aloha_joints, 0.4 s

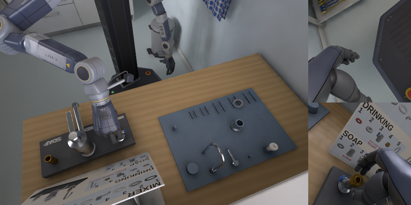R joints 66 75 -98 93 43 -60 58, 545 -344 909, 0 0 -100, 95 -31 0, 36, tips 14 21 124, 24 73 126, 6 72 125, -10 40 65, -22 40 59. L joints -11 -20 14 39 22 -13 -23, 82 239 435, -49 0 -87, -87 0 49, 96, tips 15 12 123, 21 -106 124, 4 -106 125, -13 -107 122, -28 -104 102. Torso joints 601. Base. Camera 812 -362 1505, -41 28 -86, 57 82 0
[-0.189, -0.343, 0.242, 0.684, 0.385, -0.228, -0.404, 1.00, 0.015, 0.012, 0.123, 0.021, -0.106, 0.124, 0.004, -0.106, 0.125, -0.013, -0.107, 0.122, -0.028, -0.104, 0.102, 1.154, 1.307, -1.709, 1.630, 0.755, -1.050, 1.007, 0.38, 0.014, 0.021, 0.124, 0.024, 0.073, 0.126, 0.006, 0.072, 0.125, -0.010, 0.040, 0.065, -0.022, 0.040, 0.059, 0.601, 0.000, 0.000, 0.000]

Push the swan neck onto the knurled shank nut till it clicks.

[-0.183, -0.347, 0.239, 0.693, 0.379, -0.233, -0.401, 1.00, 0.015, 0.012, 0.123, 0.021, -0.106, 0.124, 0.004, -0.106, 0.125, -0.013, -0.107, 0.122, -0.028, -0.104, 0.102, 1.156, 1.395, -1.643, 1.673, 0.858, -1.114, 0.986, 0.38, 0.015, 0.021, 0.124, 0.023, 0.073, 0.125, 0.006, 0.072, 0.125, -0.010, 0.040, 0.065, -0.021, 0.039, 0.060, 0.600, 0.000, 0.000, 0.000]
